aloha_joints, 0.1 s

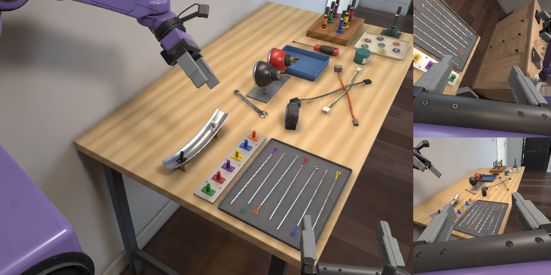R joints 138 139 59 135 108 54 -64, 417 -355 296, 80 60 -7, 60 -80 4, 94. L joints 146 -4 -2 86 90 -90 132, 559 62 294, -1 -83 -56, -75 -37 55, 94. Torso joints 716. Camera 61 -434 742, 53 53 -66, 70 -71 0
[2.544, -0.065, -0.029, 1.501, 1.568, -1.565, 2.298, 1.00, 2.404, 2.419, 1.027, 2.356, 1.881, 0.942, -1.113, 1.00, 0.716]

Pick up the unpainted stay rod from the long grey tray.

[2.533, -0.066, -0.030, 1.507, 1.570, -1.557, 2.280, 1.00, 2.400, 2.432, 1.011, 2.355, 1.882, 0.940, -1.137, 1.00, 0.691]
